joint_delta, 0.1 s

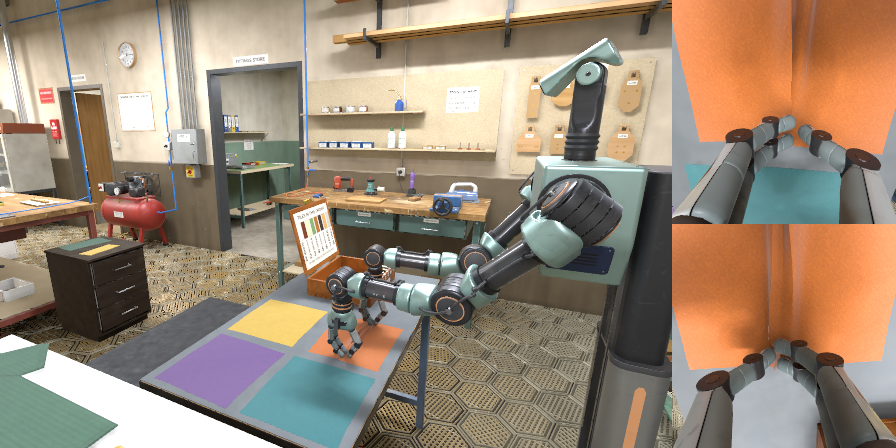R joints 32 -13 59 -7 -90 7, 585 -109 816, 3 7 -100, 100 -1 3, 0, tips 0 -18 144, 12 -3 145, -12 -1 145. L joints 36 -13 54 -6 -88 7, 597 106 816, 3 -7 -100, -100 1 -3, 3, tips 0 24 144, 12 5 144, -12 4 144. Torso joints 766. Base. Camera 191 1013 1458, 41 -88 -24, -91 -42 0

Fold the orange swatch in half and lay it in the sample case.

R499499509498494499511t500494501i500516503m500515503 L496498514497495499513t500504501i500482504m500483504 B500500500
